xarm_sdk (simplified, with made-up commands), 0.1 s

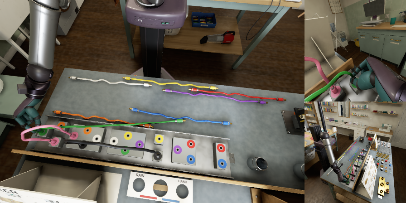R 683 -384 941, 63 32 -70, 46 -89 1, 0, tips 16 38 124, 17 56 126, 6 44 66, -10 40 58, -21 39 53. Base. Camera 754 101 1506, -41 -5 -91, -13 99 1
arm.set_servo_cartesian([682.6, -384.0, 940.9, 179.3, -45.3, 28.2])
arm.set_gripper_position(0)
arm.move_thumb(16.4, 37.5, 124.4)
arm.move_index(16.9, 56.3, 125.9)
arm.move_middle(6.2, 44.0, 65.8)
arm.move_ring(-9.6, 39.9, 58.4)
arm.move_little(-21.1, 39.5, 52.7)
base.move(0.0, 0.0, 0.0)

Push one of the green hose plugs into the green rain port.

arm.set_servo_cartesian([679.0, -382.1, 917.5, 180.4, -44.2, 27.2])
arm.set_gripper_position(1)
arm.move_thumb(20.3, 76.0, 103.0)
arm.move_index(24.4, 18.4, 102.2)
arm.move_middle(6.2, 44.0, 64.1)
arm.move_ring(-9.7, 40.9, 57.6)
arm.move_little(-21.0, 40.4, 51.7)
base.move(0.0, -0.3, 0.0)
